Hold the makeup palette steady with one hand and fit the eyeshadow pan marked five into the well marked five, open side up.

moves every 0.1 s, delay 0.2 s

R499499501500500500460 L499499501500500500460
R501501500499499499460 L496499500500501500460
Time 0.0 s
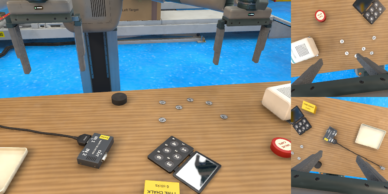C533 R447568389500600500401500487128e376535421 L581582432500600500401500488128e600549508

R505503498498497498460e502498500 L492499499500504500460e498498494
R514508495496494497460e501494500 L484501496500509500460e498493492
R523512491493491495460e501489500 L475502493500515500460e498489491
R532517488491488493460e503493500 L467504491500520500485e497487488
R536519485490486491461e506502500 L462505489499522500500e495487484
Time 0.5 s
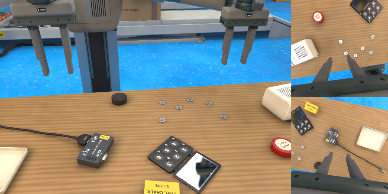C533 R451571387503600496402502482039e376534421 L577582431500600500400500496046e600547506

R539521485489485491500 L460506489500524500500e494485482
R539522485489484490500 L460507489500524500500e493485481
R540522485488484490500 L460508489500524500500e491488478
R540522485488484490500 L460509489500524501500e490494477
R540523486488484490500e514531501 L460509489499524500500e488502475
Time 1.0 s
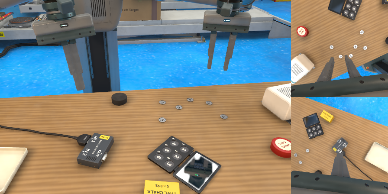C533 R467579381516597484408509461000e379537421 L561585426500600500404500528040e597541500

R540522485488484490500 L461510488499524500500e487507475
R540523486488484490500 L461511488500524500500e485509473
R539523486488485490500 L461513489500524501500e484509473
R539523487488485491500 L462514489500524501500e484508474
R538523487489485491500 L463516489500524500500
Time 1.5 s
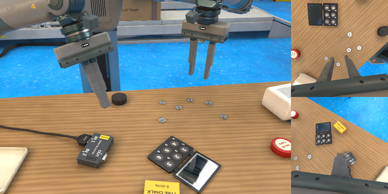C533 R483589375533591475421512440000e383548422 L546590421500600500419500559040e592542489

R538524487489484491500 L463518490500525500500
R537525487488484490500 L464520490500524500500
R537526488488484490500 L466522490499524500500
R536526488488485490500 L468524491499524500500
R536526489488485490500 L471527492499524500500
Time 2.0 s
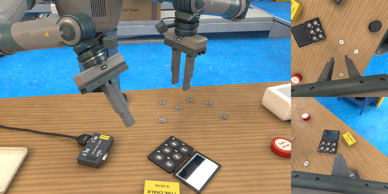C533 R499599369550581471438510422000e389558424 L531598417500600500444500583040e585546480

R534528490489485490500 L475531493500524500500
R531527491489486491500 L480532495500523500500
R527525492490487492500 L485531497500521500500
R521521494491489493500 L490526499499517501500
R516516496493492494500 L494520500499513500500
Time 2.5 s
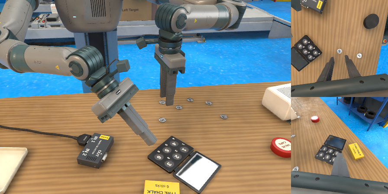C533 R513611364566570472457504410000e396569427 L522611414500600501475500597040e580553474

R509511498495495496500 L497514500499509500500
R505506499497497497500 L498508500500505500500
R502503500
L499500501500501500500
L499499501
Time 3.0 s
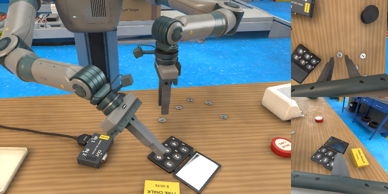C533 R518616363572564473464500407000e399574430 L521617413500600500487500599040e579556474

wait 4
R498498502 L498498501
R497497502 L498498502
hold
hold
R499498502
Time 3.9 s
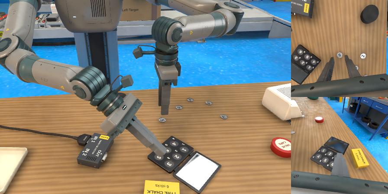C533 R518616363572564473464500407000e399574430 L520617413500600500487500599040e579556474

hold
hold
R499503501 L498505501
R500508501 L498512501
R501515500 L498520501
R502518500 L499524501
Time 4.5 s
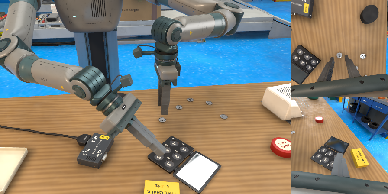C533 R518617363572564473464500407000e399575430 L520618414500600500487500599040e579556475

R501518500 L499523501
R500513501 L499519501
R499509501 L499512501
R499506501 L499506501
R500505501 L499503501
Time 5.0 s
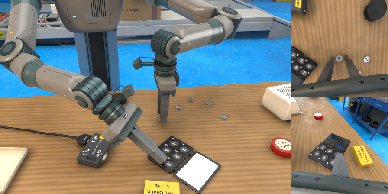C533 R518623362572564473464500407000e401578432 L520627414500600500488500599040e579561475

R500504501
R499503501500500501500
hold
hold
hold
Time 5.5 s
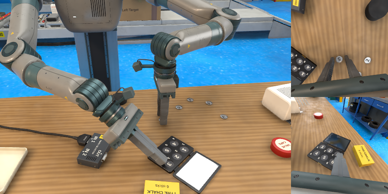C533 R519624362572564473465500406000e402578432 L520628414500600500487500599040e578561475

hold
hold
L500500500
L500500500500500500483
hold
L499499501
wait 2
L499497501
L499495500
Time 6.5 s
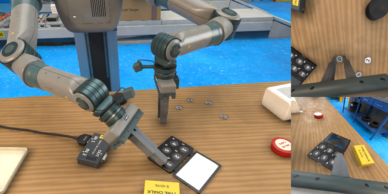C533 R519624362572564473465500406000e402578432 L520628414500600500487500599025e578561476

L499492499e499494497
L499487496
L500478486
L501470474
L502469460
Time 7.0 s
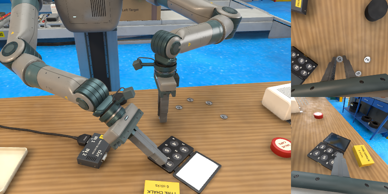C533 R519624362572564473465500406000e402578432 L520624411500600500488500599025e578559474

R498503501 L502474450
L502482444
L502488443
L501494446
L501497451
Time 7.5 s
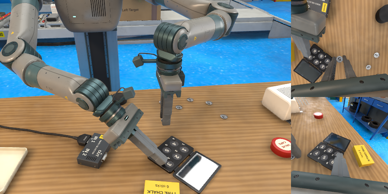C533 R519624362572564473465500406000e402578432 L521616393500600501487499599025e568554463

L501500461
L501502471
L501502482
L500501490
hold
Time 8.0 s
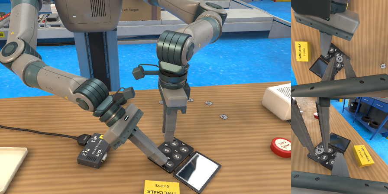C533 R519624362572564473465500406000e402578432 L522616377500600501488499599025e557552454

hold
hold
hold
L499505501
L498512502e497503498
L498520502
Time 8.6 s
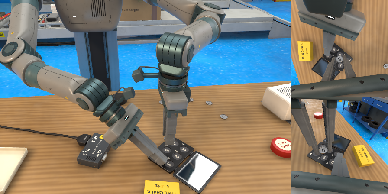C533 R519624362572564473465500406000e402578432 L522616376500600500488500599025e556552454

L498523502
L499521502
L498517501
L499511501
L499506501
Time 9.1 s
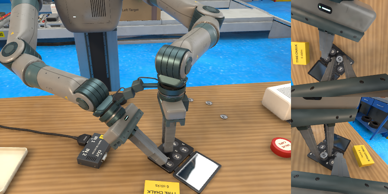C533 R519624362572564473465500406000e402578432 L521624376500600500487500599025e556555454

L499503501
hold
hold
L499500500
hold
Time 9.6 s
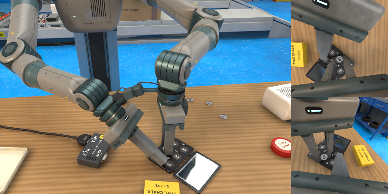C533 R519624362572564473465500406000e402578432 L521627376500600500487500599025e556557455

hold
L499499501
hold
hold
L499499501500500500509
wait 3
L499498501
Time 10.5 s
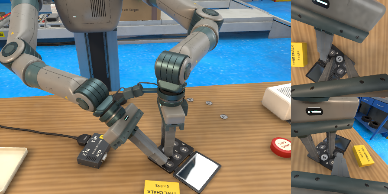C533 R519624362572564473465500406000e402578432 L521627376500600500488500599034e556557455

L499497501
L499493500
L500489500
L499477500
L499461501
R498500501 L499449501500500500526
R497493502e500493497 L499446501
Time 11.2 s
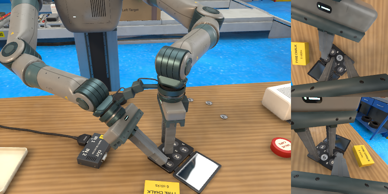C533 R519624362572564473465500406000e402578432 L521618376500600500488500599034e556554454

R492479504 L500452501
R484461506 L499461501
R474452510500500500540 L499472502
R466454513500500500540 L498482502
R465463514500499500540 L499491502
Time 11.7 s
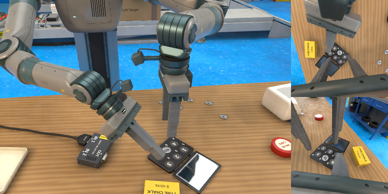C533 R515615364571564472464500407009e395574429 L521603376500600500487500599060e557545453

R470473512501499500521 L499496501
R478483509
R486490506
hold
R496497503
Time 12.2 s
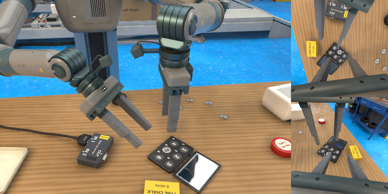C533 R504605368571565473465500406060e382571427 L521601376500600500487500599060e557544453

hold
hold
hold
hold
hold
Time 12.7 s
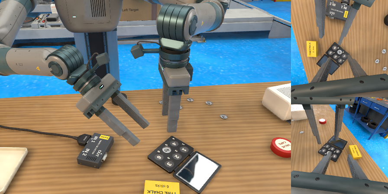C533 R503604368571565473465500406060e381571427 L521601376500600500488500599060e557544453

hold
hold
hold
hold
hold
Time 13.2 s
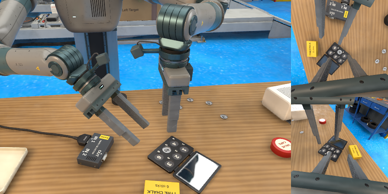C533 R503604368571565473465500406060e381571427 L521601376500600500488500599060e557544453

done
